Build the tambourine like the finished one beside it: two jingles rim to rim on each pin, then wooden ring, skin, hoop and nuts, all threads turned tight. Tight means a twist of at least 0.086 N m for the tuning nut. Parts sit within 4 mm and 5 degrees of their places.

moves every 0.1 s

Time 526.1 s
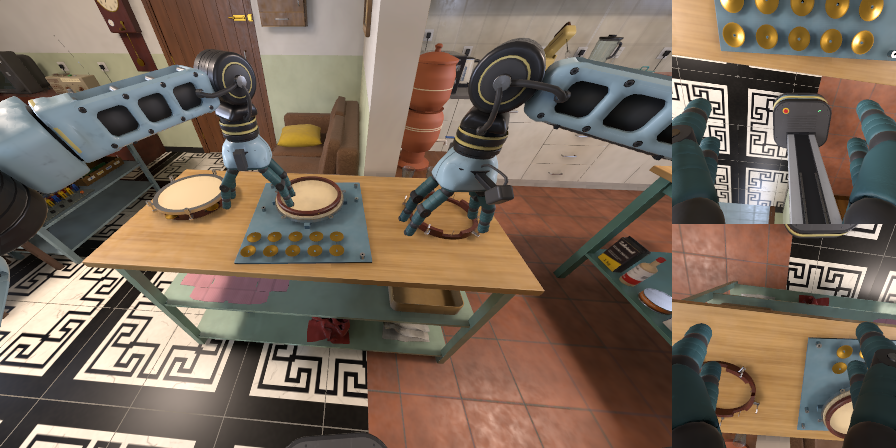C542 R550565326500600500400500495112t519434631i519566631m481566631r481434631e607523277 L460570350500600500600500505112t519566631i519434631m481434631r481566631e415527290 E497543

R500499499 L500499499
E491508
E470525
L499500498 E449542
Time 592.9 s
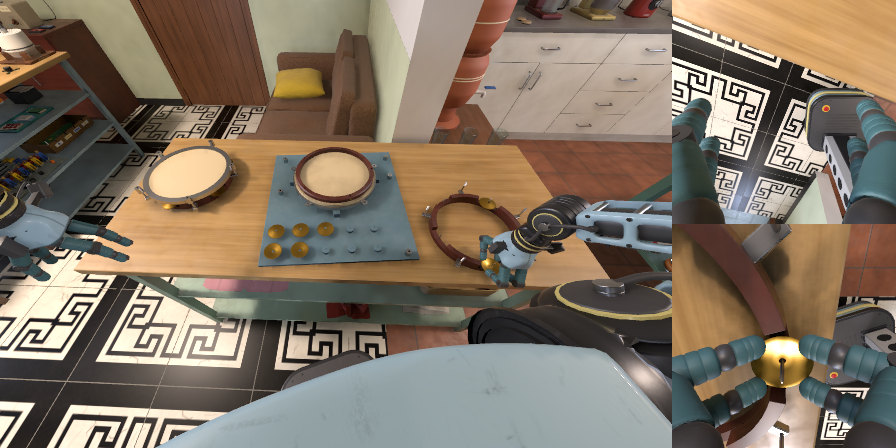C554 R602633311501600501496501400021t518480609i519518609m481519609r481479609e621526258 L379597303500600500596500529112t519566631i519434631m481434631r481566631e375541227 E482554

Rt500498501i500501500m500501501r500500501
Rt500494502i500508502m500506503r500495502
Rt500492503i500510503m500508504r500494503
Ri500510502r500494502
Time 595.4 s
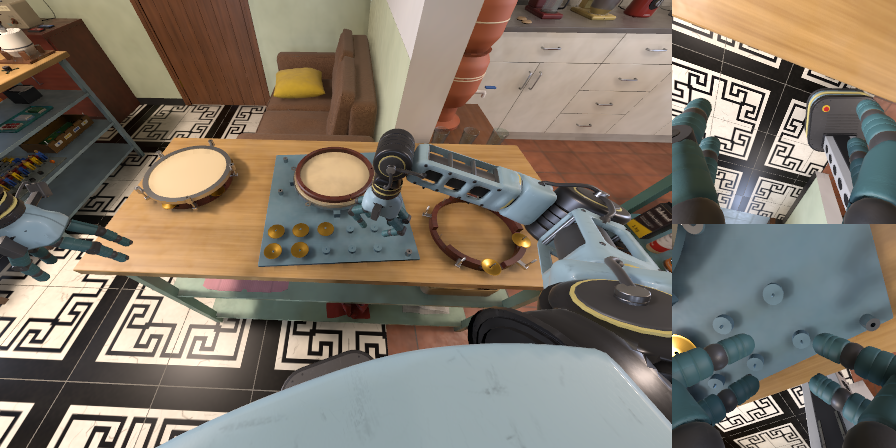C554 R524616334500600499590499457039t518472612i519528612m481528612r481473612e598571304 L379597303500600500596500529112t519566631i519434631m481434631r481566631e375541226 E482554

R416507519501465500500
R423517518501466501500
R437526515501470501500
R454529511501476501500
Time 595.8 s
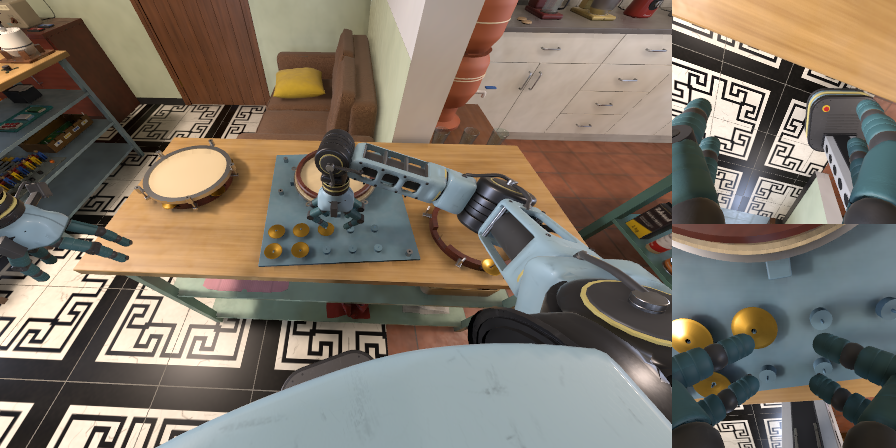C554 R501621340501600499600499493039t518472612i519528612m481528612r481473612e574576315 L379597303500600500596500529112t519566631i519434631m481434631r481566631e375541226 E482554

R472524507501483501500
R487515503
R496508501501496502500
R500503500
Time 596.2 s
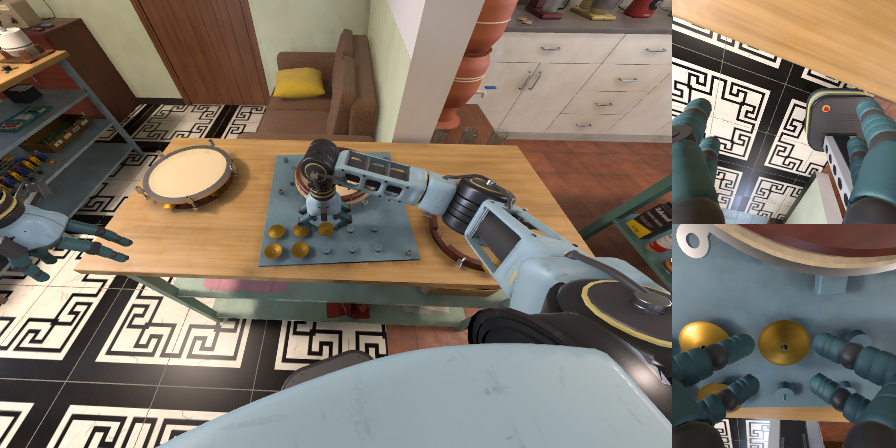C554 R495626341501600499600499504039t518472612i519528612m481528612r481473612e567577316 L379597303500600500596500529112t519566631i519434631m481434631r481566631e375541226 E482554

hold
hold
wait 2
R502500499
R503500499
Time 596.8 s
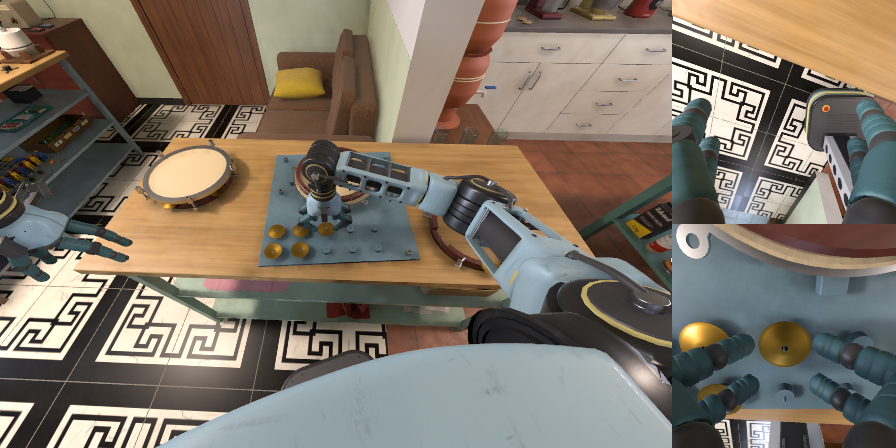C554 R495626341500600500600500504039t518472612i519528612m481528612r481473612e567578316 L379597303500600500596500529112t519566631i519434631m481434631r481566631e375541226 E482554

hold
hold
hold
hold
R501505500
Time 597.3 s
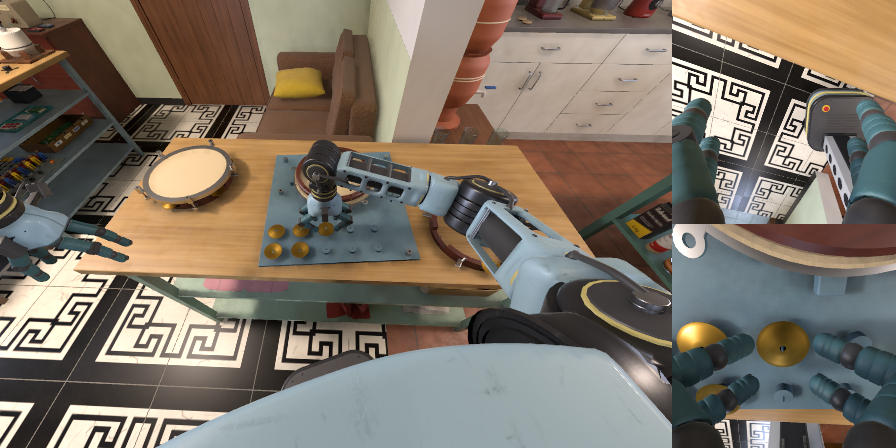C554 R495627341500600500600500504039t518472612i519528612m481528612r481473612e567578316 L379597303500600500596500529112t519566631i519434631m481434631r481566631e375541226 E482554

R502511500
R502516500
R502516500
R501512500501500500500
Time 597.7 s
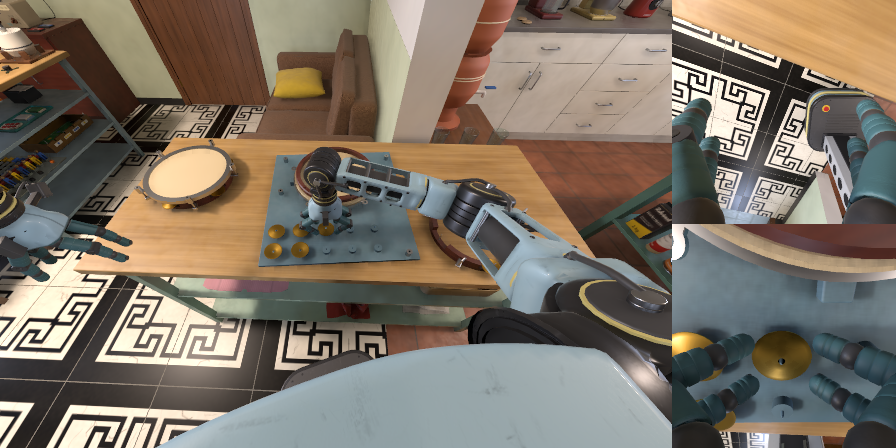C554 R496631342500600500600500504039t518472612i519528612m481528612r481473612e567579315 L379597303500600500596500529112t519566631i519434631m481434631r481566631e375541226 E482554

hold
hold
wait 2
Rt500503497i500497497m500497497r500503497
Rt500509497i500491497m500491497r500510497
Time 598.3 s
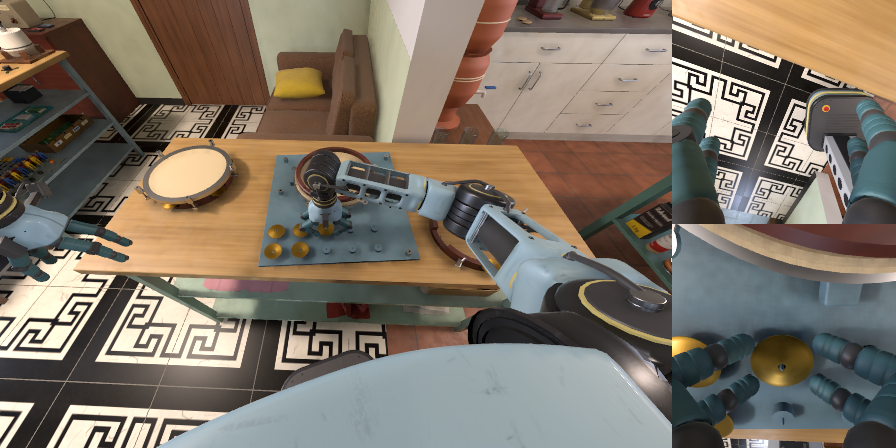C554 R496633342500600500600500504038t518473611i519527611m481527612r481473611e567580315 L379597303500600500596500529112t519566631i519434631m481434631r481566631e375541226 E482554

Rt500510498i500490498m500491498r500510498
Rt500511499i500490499m500490499r500510499
Rt500500499i500499499m500499499r500501499
Rt500503498i500495497m500495497r500505497
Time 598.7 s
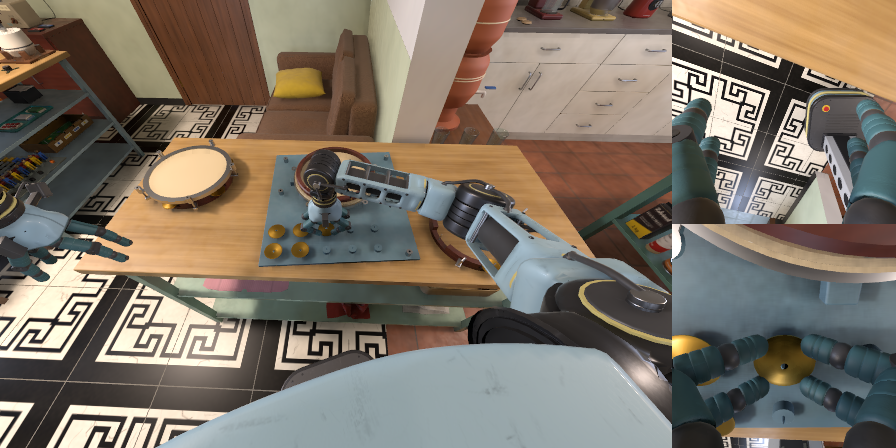C554 R495632342500600500600500504021t518482610i519519610m481520610r481481610e567579315 L379597303500600500596500529112t519566631i519434631m481434631r481566631e375541227 E482554

R502499500t500504497i500493496m500492496r500507496
R504490499500502500500
R508479498500504500500
R519465495500511500500
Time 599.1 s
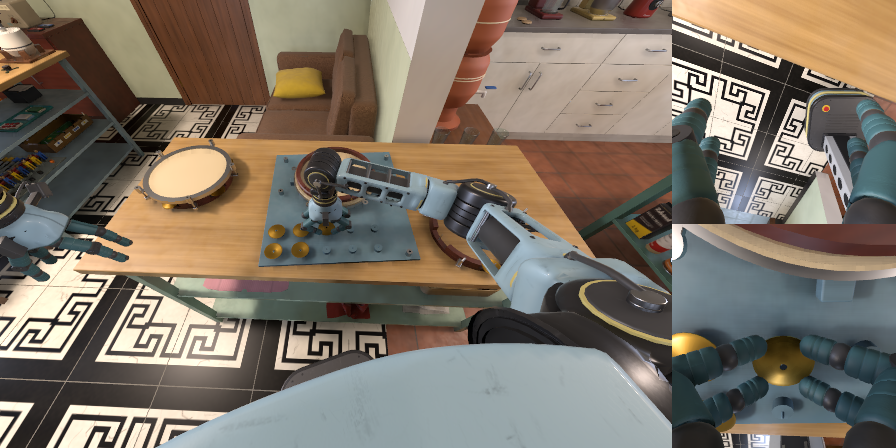C554 R496630341500600500600500502021t518481609i519519609m481519610r481480610e568579315 L379597303500600500596500529112t519566631i519434631m481434631r481566631e375541226 E482554

R532456491500519500500
R550460487500526500500
R565470482500531500500
R577483479499533500500
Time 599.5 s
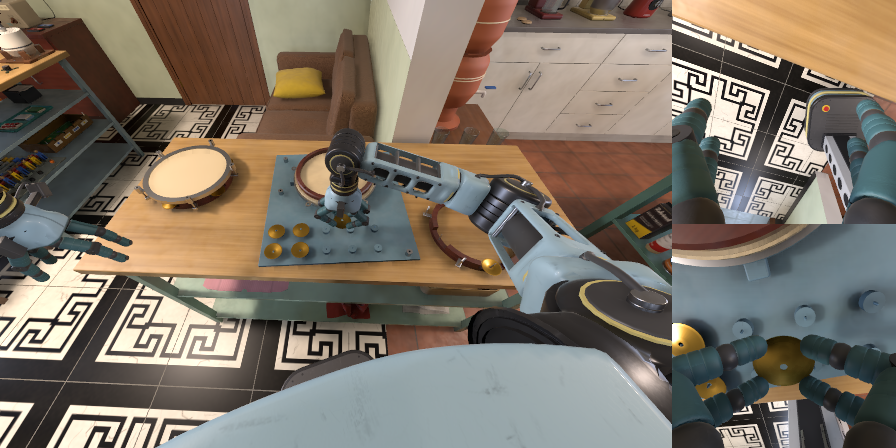C554 R509618338500600501597501478021t518481609i519519609m481519610r481480610e581575313 L379597303500600500596500529112t519566631i519434631m481434631r481566631e375541226 E482554

R584492477499534500500
R587497477499535499500
R588499479499535499500
R589499484499534499500
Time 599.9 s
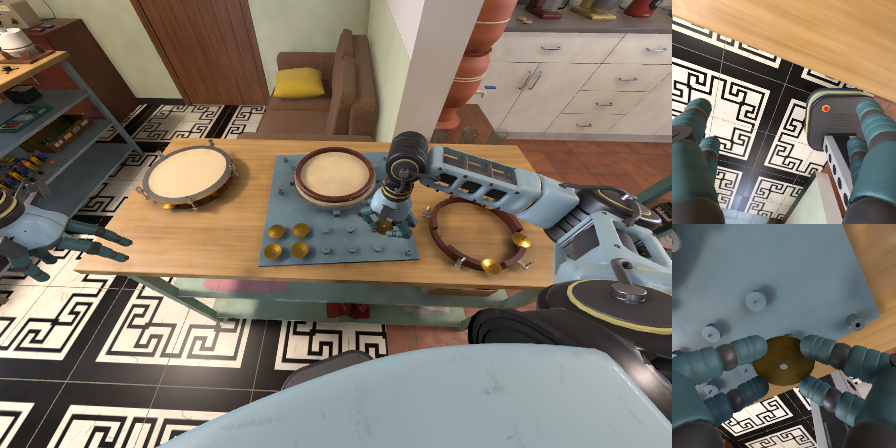C554 R536616331499600501582501443021t518481609i519519609m481519610r481480610e606567298 L379597303500600500596500529112t519566631i519434631m481434631r481566631e375541226 E482554

R589499489499534499500
R589499490499534499500
R587499487499535499500
R585499478499534499500
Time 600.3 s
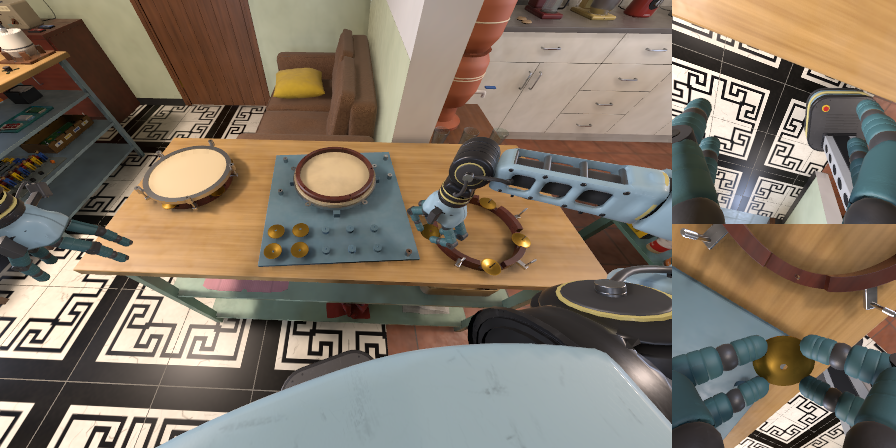C554 R564616327499600500555500416021t518481609i519519609m481519610r481480610e621545277 L379597303500600500596500529112t519566631i519434631m481434631r481566631e375541227 E482554

R582499470500534499500
R577505465500534499500e496444441
R571513464500534499500e493460452
R561523471500531499500
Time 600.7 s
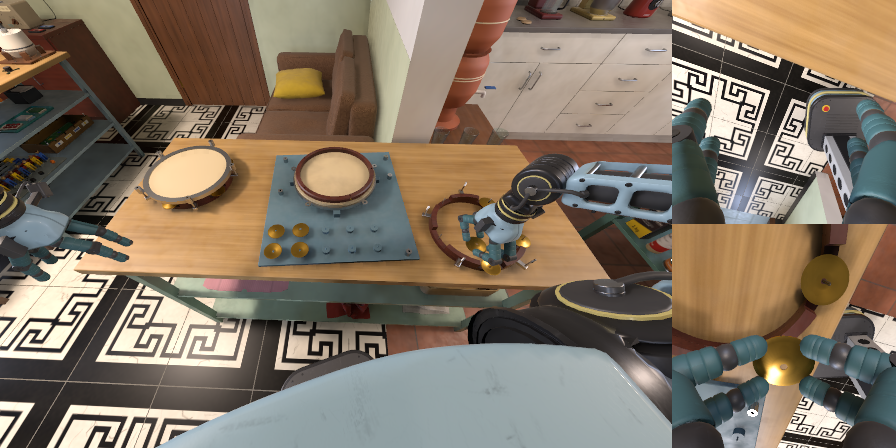C554 R587617319500600500524500403021t518481609i519519609m481519610r481480610e621525258 L379597303500600500596500529112t519566631i519434631m481434631r481566631e375541227 E482554

R548529479500526499500
R531524487500517499500
hold
hold
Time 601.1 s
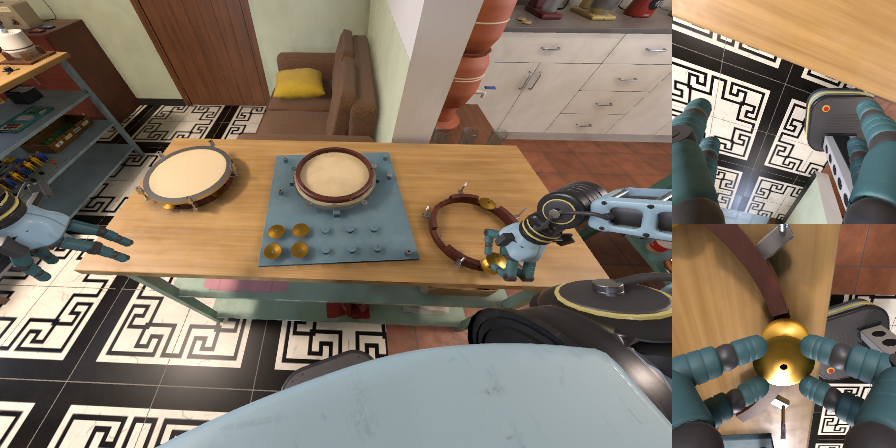C554 R601626312500600500496500400021t518481609i519519609m481519610r481480610e619523255 L379597303500600500596500529112t519566631i519434631m481434631r481566631e375541227 E482554

hold
hold
hold
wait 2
R499500500
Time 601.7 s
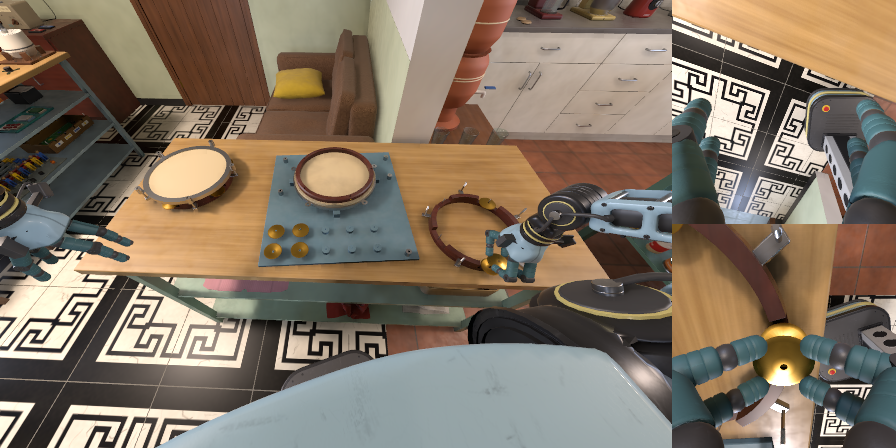C554 R602626312500600500495500400021t518481609i519519609m481519610r481480610e620523255 L379597303500600500596500529112t519566631i519434631m481434631r481566631e375541227 E482554

hold
hold
hold
R499504499
R499510499
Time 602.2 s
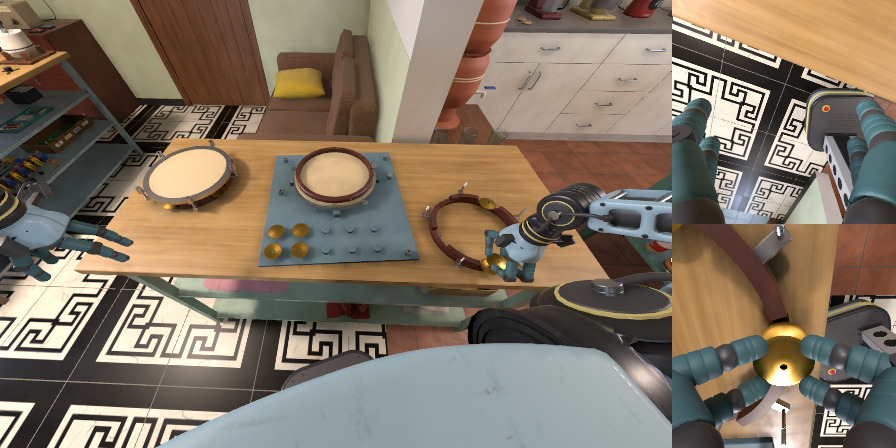C554 R602627312501600500495500400021t518481609i519519609m481519610r481480610e620523255 L379597303500600500596500529112t519566631i519434631m481434631r481566631e375541227 E482554

R499514499
R499516499
R500511499
R500506499
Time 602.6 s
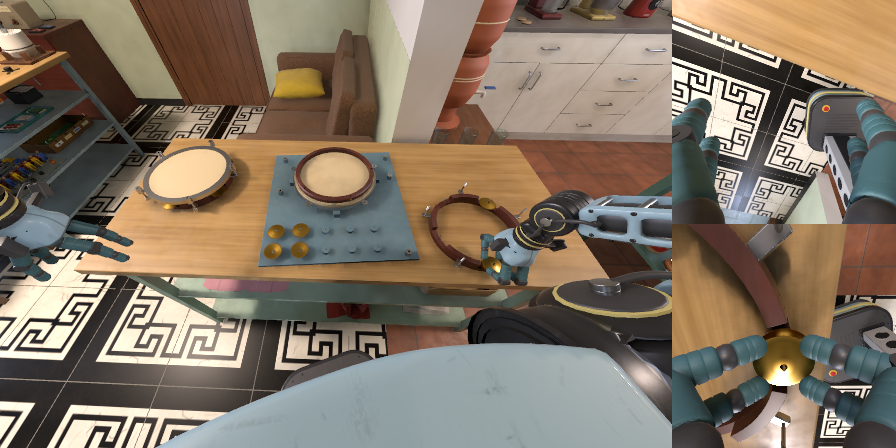C554 R601631312500600500495500400021t518481609i519519609m481519610r481480610e620525258 L379597303500600500596500529112t519566631i519434631m481434631r481566631e375541227 E482554

R500502499500500500500
hold
hold
hold
Rt500504499i500495498m500494497r500506497
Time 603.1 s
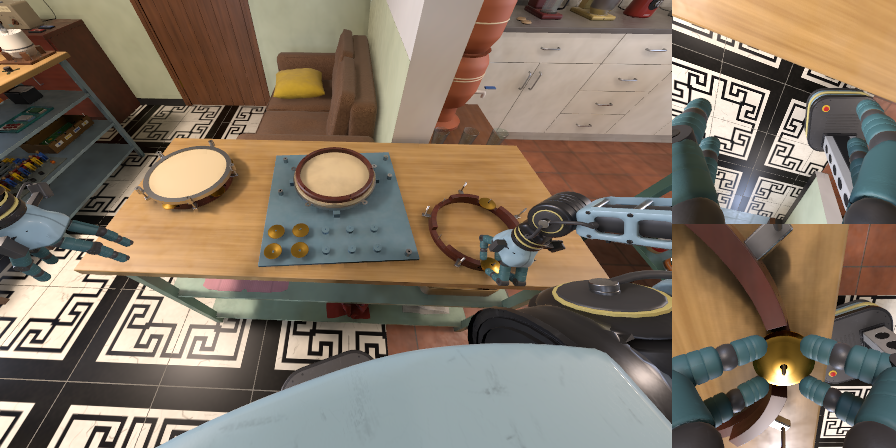C554 R601632312500600500495500400021t518481609i519519609m481519610r481480610e621525258 L379597303500600500596500529112t519566631i519434631m481434631r481566631e375541227 E482554

R500499499t500499500i500501500m500500499r500501499
Rt500493502i500507502m500506501r500494501
Rt500491502i500509502m500508502r500492502
Rt500492502i500509502m500508502r500492502
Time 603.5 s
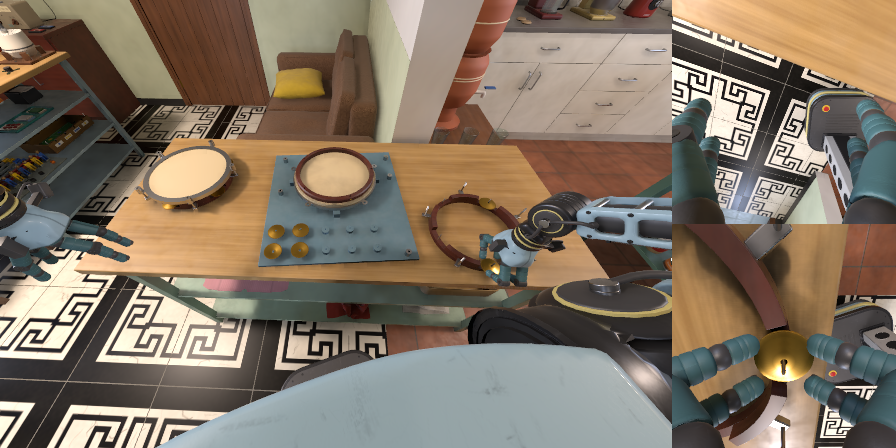C554 R601632312500600500495500400031t518476611i519523611m481523611r481477611e620525258 L379597303500600500596500529112t519566631i519434631m481434631r481566631e375541227 E482554

Ri500505501
Ri500502501m500502501r500498501
hold
R501497499
R500491499
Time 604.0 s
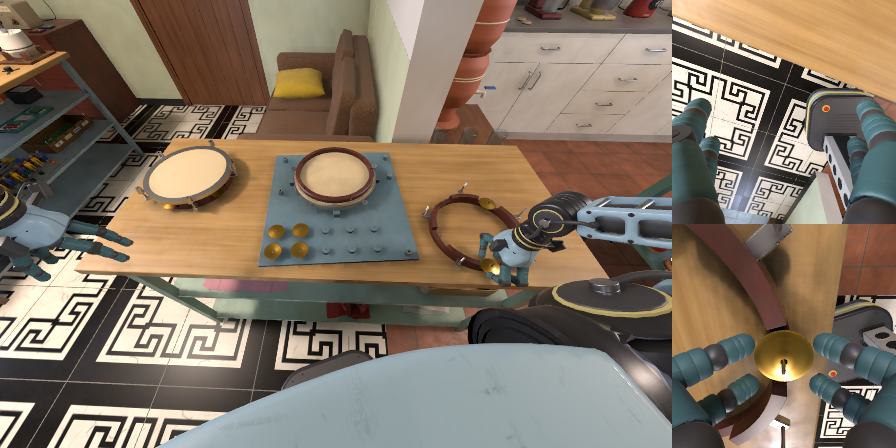C554 R601631312500600500495500400039t518473612i519528612m481528612r481472612e620525258 L379597303500600500596500529112t519566631i519434631m481434631r481566631e375541227 E482554

R498482500500498500500
R494470500500496500500
R482464504500490500500
R466463509500484500500
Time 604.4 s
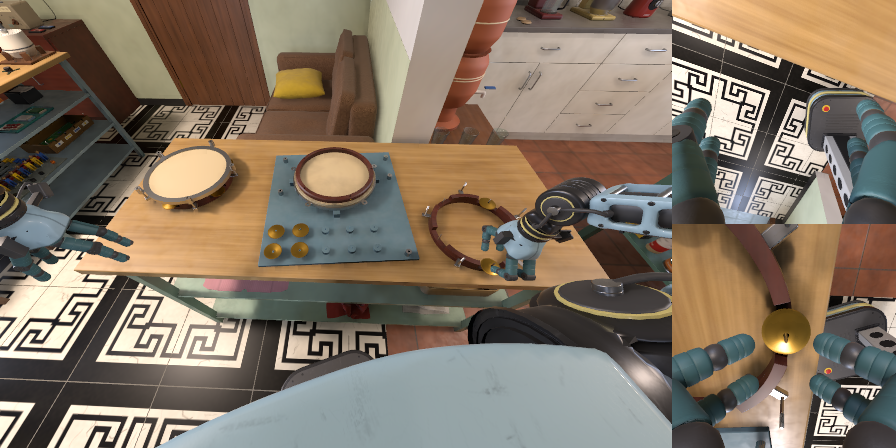C554 R599624312501600500500500400039t518473612i519528612m481528612r481472612e619522255 L379597303500600500596500529112t519566631i519434631m481434631r481566631e375541227 E482554

R450470519500477501500
R436481529500473501500
R428491535500470501500
R422497534500469501500
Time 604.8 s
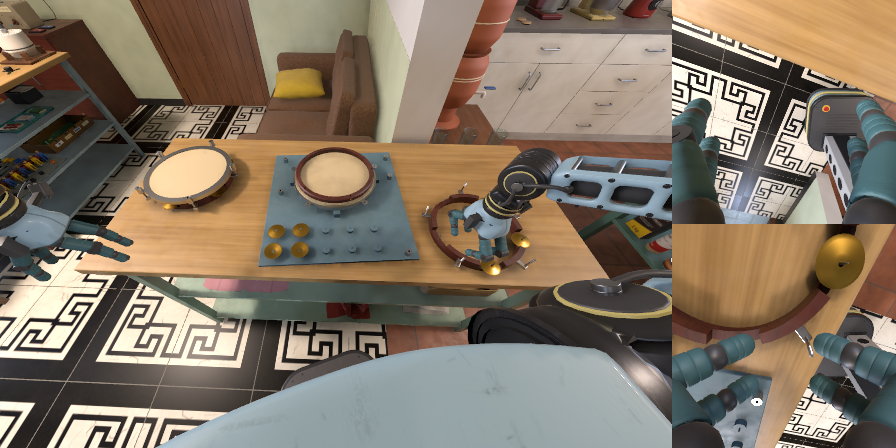C554 R578616322501600499532499405039t518473612i519528612m481528612r481472612e621529264 L379597304500600500596500529112t519566631i519434631m481434631r481566631e375541227 E482554

R419499526500469501500
R415499515500470501500
R413499503501470501500e467581562
R411499493501470501500e455574559
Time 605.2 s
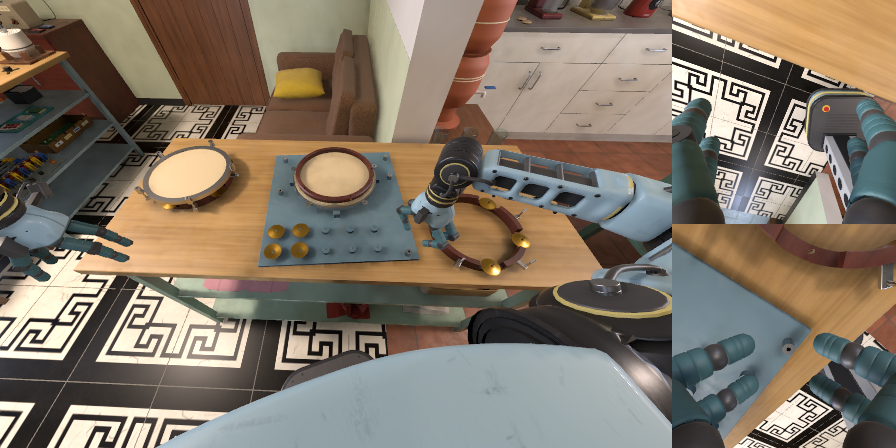C554 R551616327500600499562499421039t518473612i519528612m481528612r481472612e617554285 L379597303500600500596500529112t519566631i519434631m481434631r481566631e375541227 E482554

R411499485501469501500
R412499480501469501500
R413499481501469501500
R413499485500469501500e424520548
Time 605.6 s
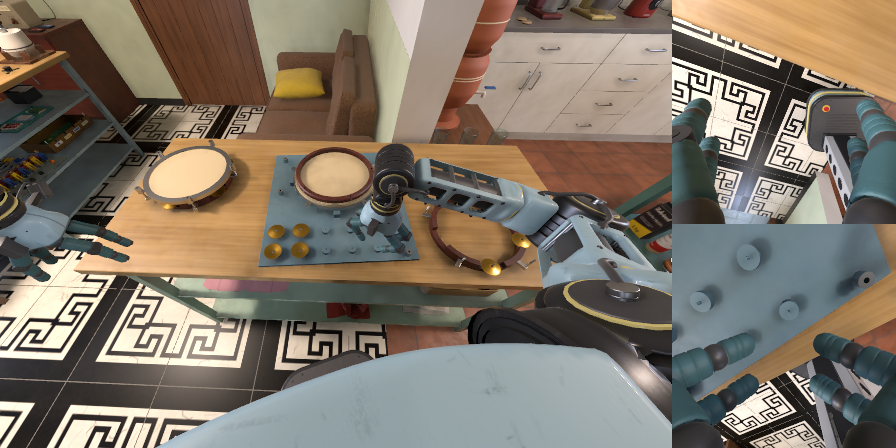C554 R523616322500600499585499447039t518473612i519528612m481528612r481472612e599574302 L379597303500600500596500529112t519566631i519434631m481434631r481566631e375541227 E482554

R413499492500469501500e421503546
R413499499500469501500
R416505503501469501500
R421514505501470501500
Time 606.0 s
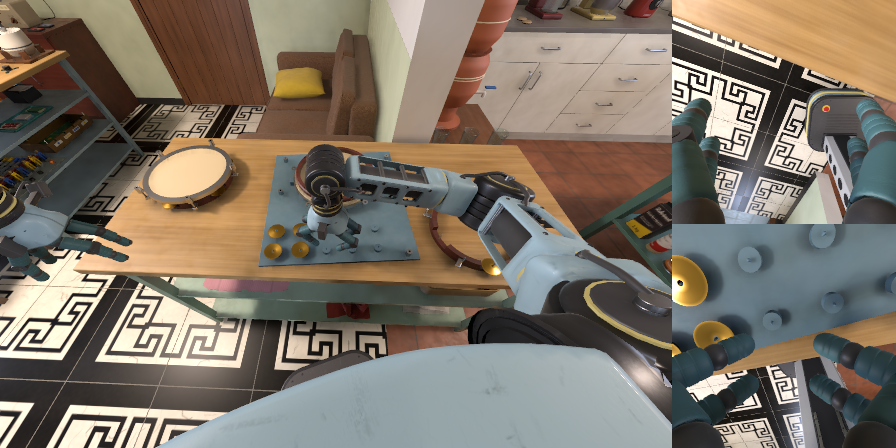C554 R495617323501600499598498479039t518473612i519528612m481528612r481472612e573575316 L379597303500600500596500529112t519566631i519434631m481434631r481566631e375541226 E482554

R434522504501473501500
R452526503500478502500 L502499499
R470522502500485502500
R486515501
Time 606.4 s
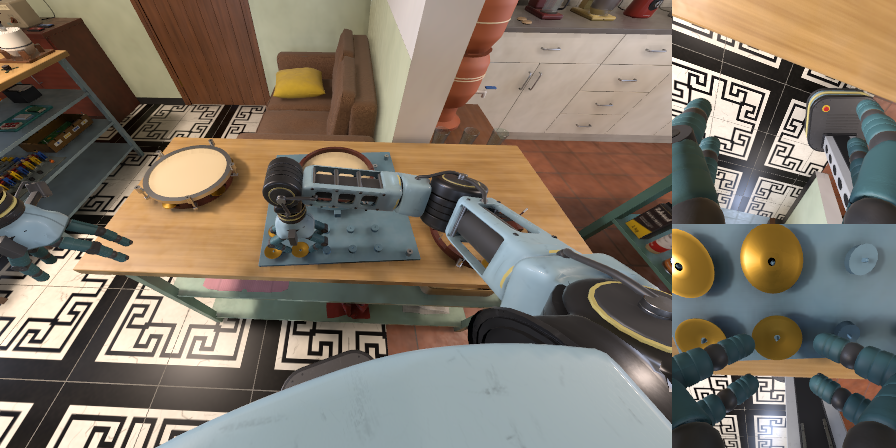C554 R479624324502600499600498503039t518473612i519528612m481528612r481472612e555576318 L379597303500600500596500529112t519566631i519434631m481434631r481566631e376541226 E482554

hold
hold
hold
hold
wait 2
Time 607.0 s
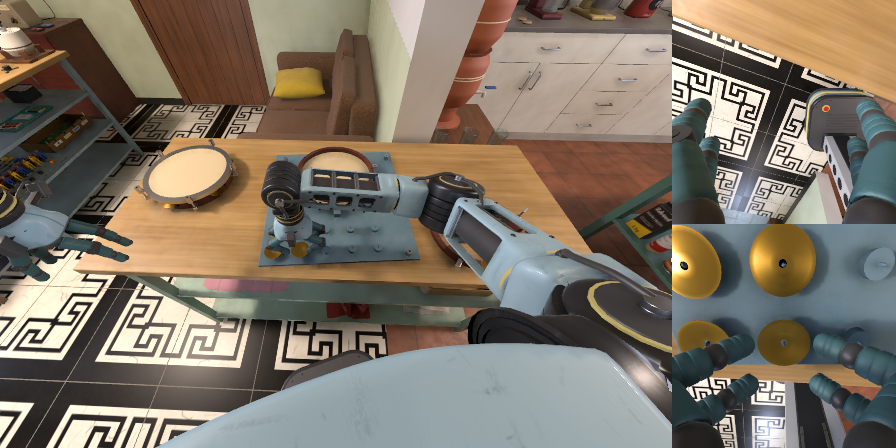C554 R478625324500600499600500504039t518473612i519528612m481528612r481472612e554576317 L379597303500600500596500529112t519566631i519434631m481434631r481566631e375541226 E482554

hold
R502499499
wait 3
R502505500
R502511501
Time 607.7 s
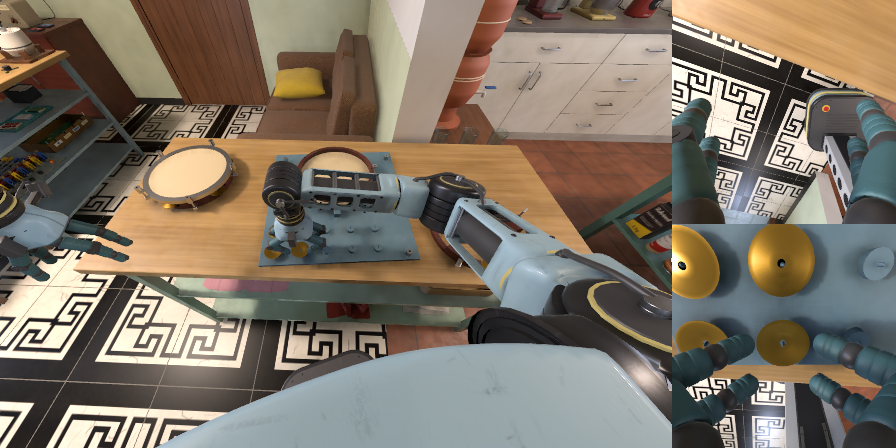C554 R479626324500600499600500504039t518473612i519528612m481528612r481472612e555576317 L379597303500600500596500529112t519566631i519434631m481434631r481566631e375541226 E482554

R502516501501500500500
R502517501
R502513500501500501500
R502507500
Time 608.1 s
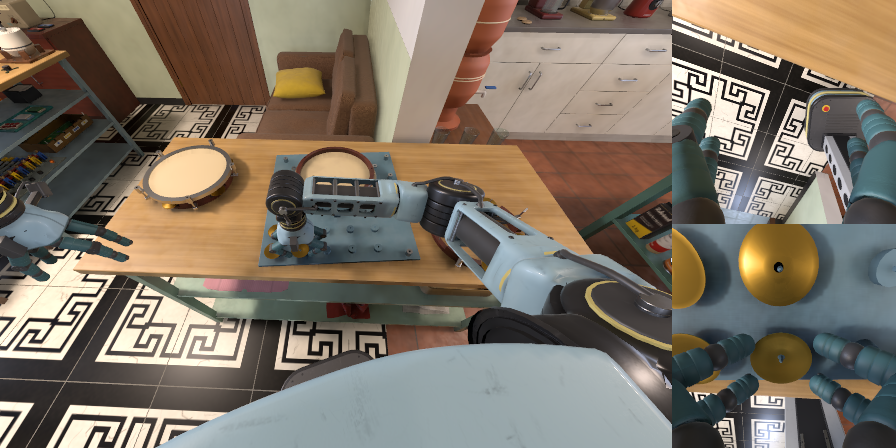C554 R479631324500600500600500504039t518473612i519528612m481528612r481472612e555578317 L379597303500600500596500529112t519566631i519434631m481434631r481566631e375541226 E482554

hold
hold
hold
Rt500509498i500491497m500491497r500509497
hold
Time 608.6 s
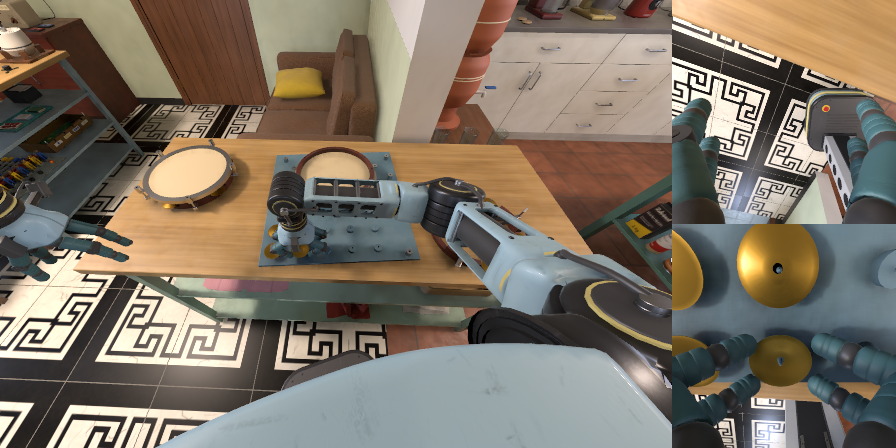C554 R479631325500600500600500504031t518477611i519524611m481524611r481476611e555578317 L379597303500600500596500529112t519566631i519434631m481434631r481566631e375541226 E482554

Rt500509498i500492497m500492497r500508497
Rt500501499i500493499m500493499r500502499
Ri500494499m500494499r500500499
Ri500500499
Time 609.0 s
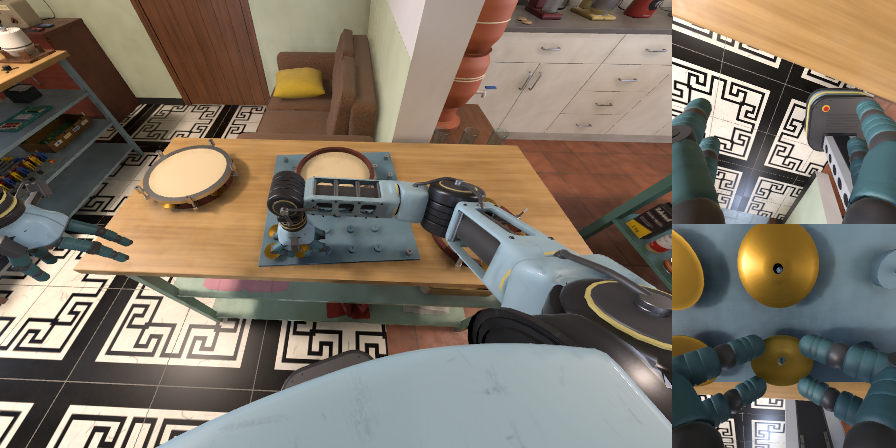C554 R479631325500600500600500504022t518479610i519518610m481518610r481478610e555578317 L379597303500600500596500529112t519566631i519434631m481434631r481566631e375541227 E482554

Ri500501499m500494499
Rt500503498i500497498m500497498r500504498
Rt500505497i500494497m500495496r500507496
Ri500493497m500494496
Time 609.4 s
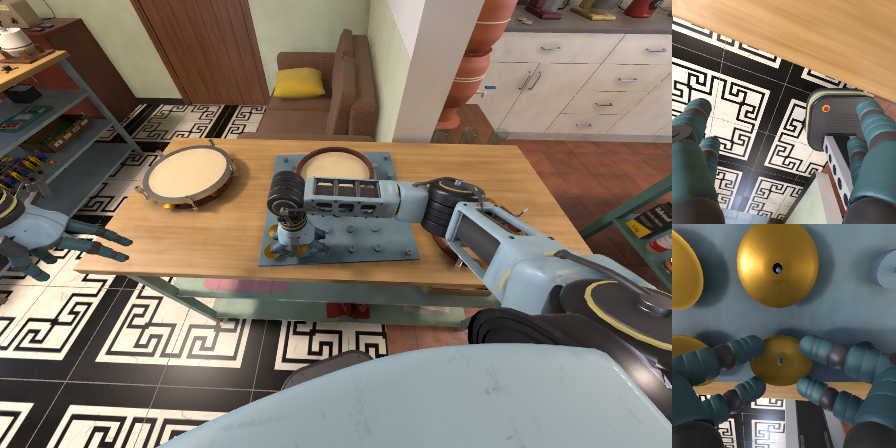C554 R479631325500600500600500504023t518479609i519518609m481518610r481478609e555578317 L379597303500600500596500529112t519566631i519434631m481434631r481566631e375541227 E482554

R501497499
R501493500
R506482502500503500500
R513469505500506500500
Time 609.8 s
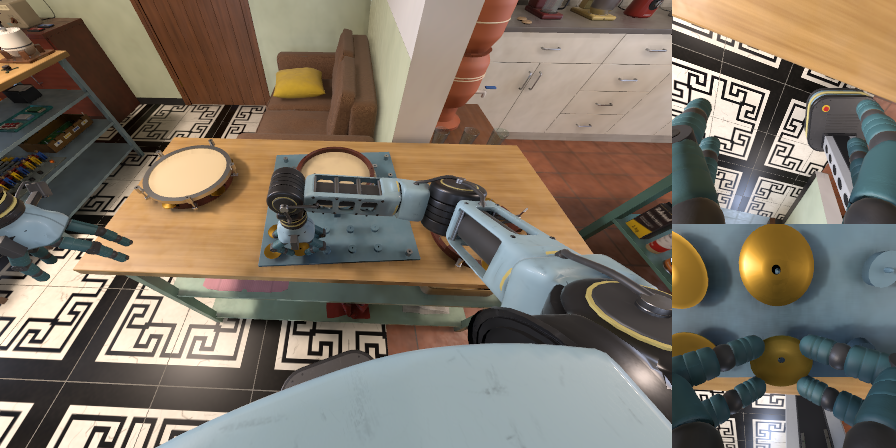C554 R480628325500600500600500503022t518479609i519518609m481518610r481478609e556577317 L379597303500600500596500529112t519566631i519434631m481434631r481566631e375541226 E482554

R528461510500510500500
R544462516500515500500
R561470523500518500500
R572482527499520499500
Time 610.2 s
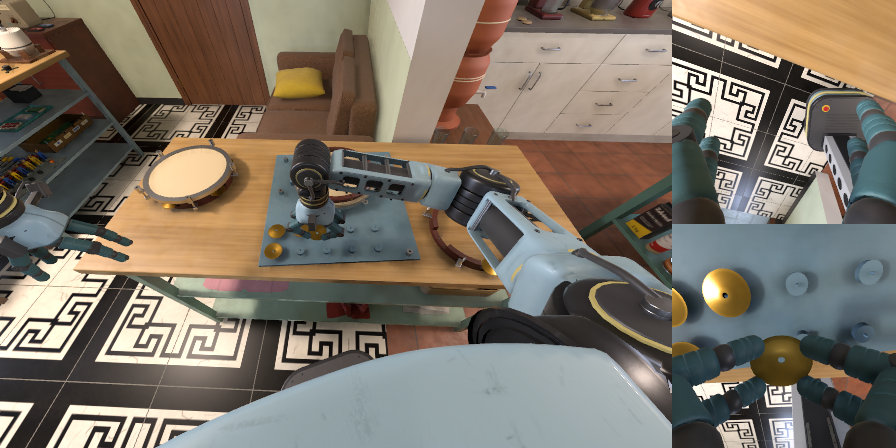C554 R491618329499600501599501489022t518479609i519518609m481518610r481478609e567573318 L379597303500600500596500529112t519566631i519434631m481434631r481566631e375541227 E482554

R579492530499520499500
R582497531499521499500
R584499532500521499500
R584500532500521499500
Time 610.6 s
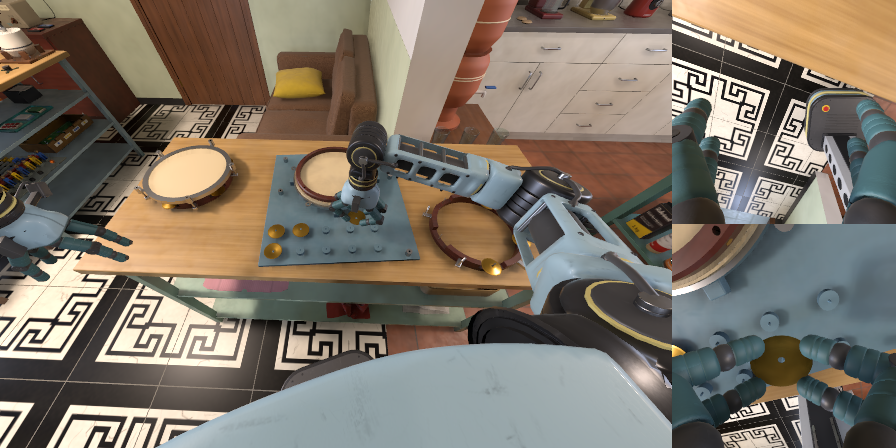C554 R519616340500600500593500464022t518480609i519518609m481518610r481478609e588569312 L379597303500600500596500529112t519566631i519434631m481434631r481566631e375541226 E482554

R584500532500521499500
R584500532500521499500
R584499532500521499500
R584499531501521499500
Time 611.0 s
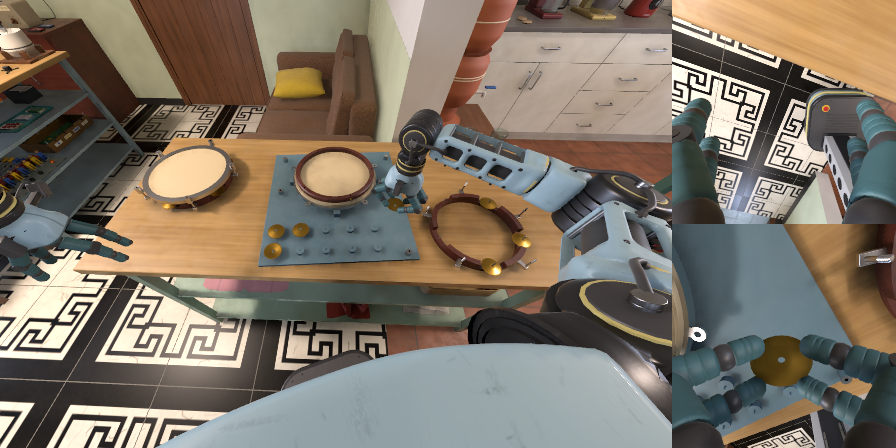C554 R546616351500600500582500443022t518480609i519518609m481518610r481478609e603564302 L379597303500600500596500529112t519566631i519434631m481434631r481566631e375541226 E482554

R583499531501520499500
R582500531501520499500
R578506530500520500500
R572515527500520500500
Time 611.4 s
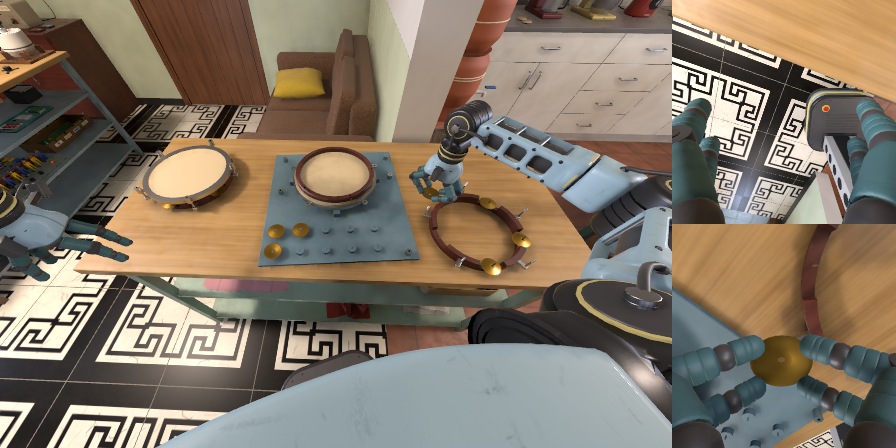C554 R569616360500600500569500428022t518480609i519518609m481518610r481478609e611559295 L379597303500600500596500529112t519566631i519434631m481434631r481566631e375541227 E482554

R559522522501517499500
R544524516501513499500
R527520509501509499500
hold
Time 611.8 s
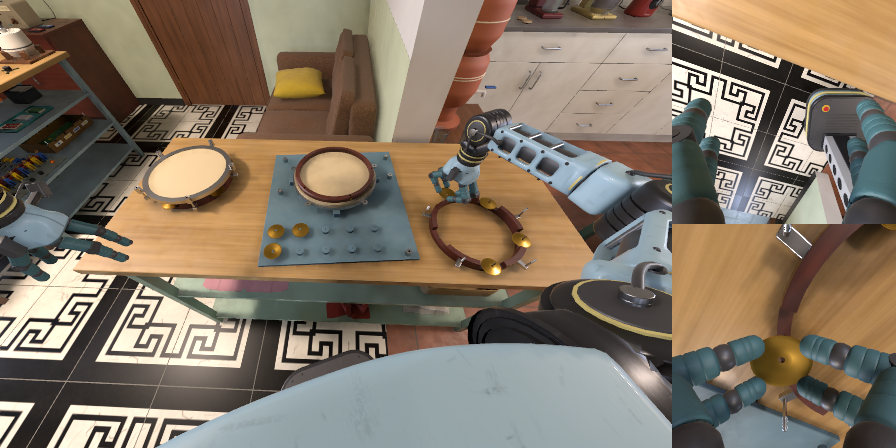C554 R586624366499600500556500417022t518480609i519518609m481518610r481478609e611560294 L379597303500600500596500529112t519566631i519434631m481434631r481566631e375541226 E482554

hold
hold
hold
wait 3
R498499499
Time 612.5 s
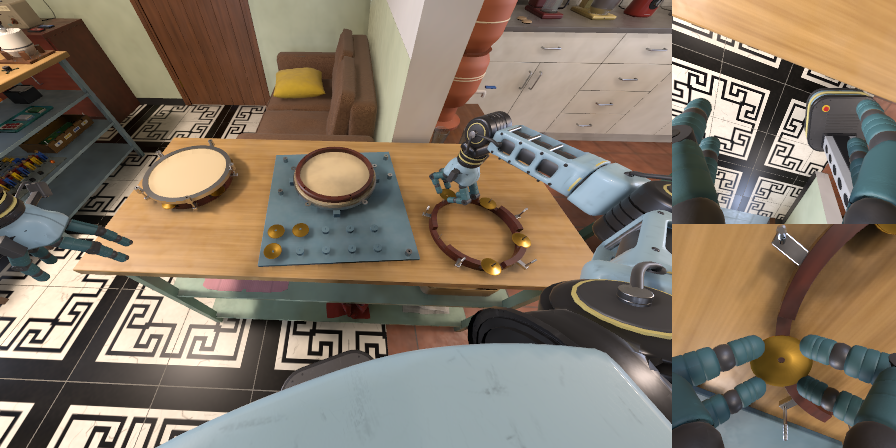C554 R587625366500600500555500416022t518480609i519518609m481518610r481478609e611560294 L379597303500600500596500529112t519566631i519434631m481434631r481566631e375541227 E482554

hold
hold
hold
hold
R500504498
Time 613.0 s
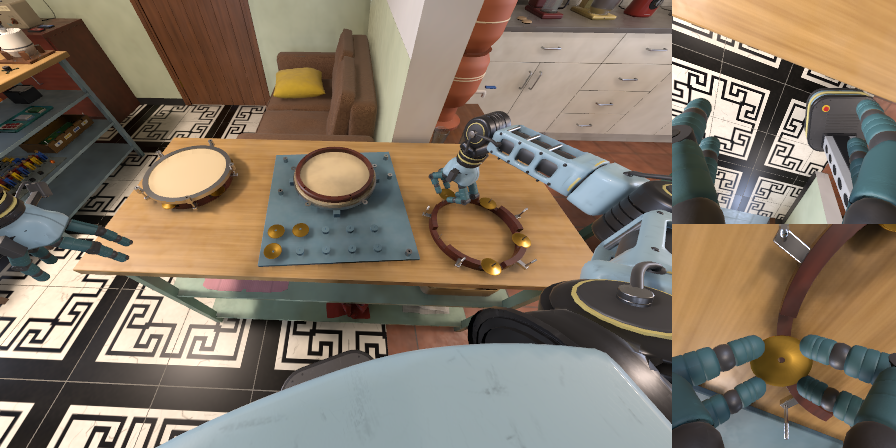C554 R587624366500600500555500416022t518480609i519518609m481518610r481478609e611560294 L379597303500600500596500529112t519566631i519434631m481434631r481566631e375541227 E482554

R499508497
R499513497
R499517498
R500518499
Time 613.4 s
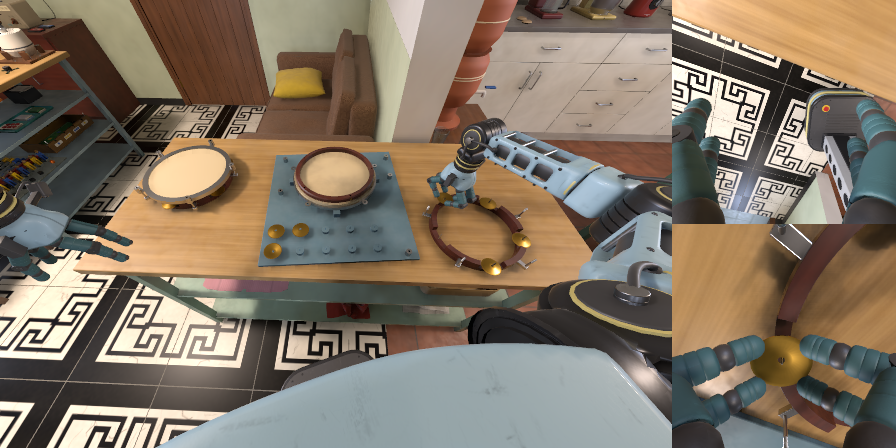C554 R586629366500600500555500416022t518480609i519518609m481518610r481478609e611561294 L379597303500600500596500529112t519566631i519434631m481434631r481566631e375541227 E482554

R500517499
R500512499
hold
hold
